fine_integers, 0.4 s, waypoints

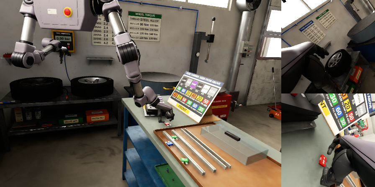R 24 -609 18, -33 -29 -90, 49 -87 10, 23, tips 16 21 109, 23 73 109, 5 44 74, -11 40 66, -27 37 60. L 407 288 310, 47 8 -88, -88 10 -46, 96, tips 15 12 123, 26 -105 124, 5 -106 125, -16 -106 122, -40 -102 103. Base. Camera -1004 -588 508, 94 14 -29, 17 -98 5
2425,-60895,1793,27883,6912,-5890,2263,1555,2076,10856,2327,7282,10930,500,4396,7398,-1130,3999,6561,-2699,3736,5951,40748,28798,30965,-18293,19846,-3749,9600,1502,1198,12309,2592,-10543,12443,500,-10620,12530,-1612,-10634,12168,-3972,-10203,10318,0,0,0

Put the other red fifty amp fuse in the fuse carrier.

3078,-61182,-43,27863,7062,-5783,2164,1558,2093,10757,2327,7183,10930,500,4295,7398,-1125,4045,6594,-2699,3836,5950,40789,28799,30986,-18291,19843,-3758,9600,1500,1195,12310,2592,-10540,12445,500,-10616,12531,-1612,-10633,12168,-3972,-10201,10319,10,4,0
